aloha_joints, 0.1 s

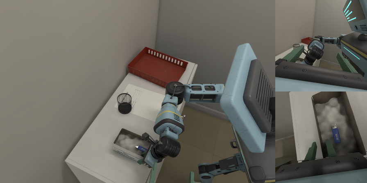R joints 112 9 -85 94 55 -97 108, 557 9 67, 50 -9 -86, -40 -91 -13, 31. L joints 82 36 -16 100 -48 81 -41, 461 153 329, -20 -98 -6, -98 20 -5, 110. Torso joints 400. Camera 581 369 978, 1 -65 -76, -100 -3 1
[1.438, 0.627, -0.288, 1.742, -0.840, 1.408, -0.720, 1.00, 1.959, 0.159, -1.485, 1.648, 0.960, -1.685, 1.879, 0.28, 0.400]

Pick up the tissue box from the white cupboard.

[1.438, 0.627, -0.288, 1.742, -0.840, 1.408, -0.720, 1.00, 1.950, 0.158, -1.490, 1.640, 0.950, -1.676, 1.876, 0.28, 0.400]
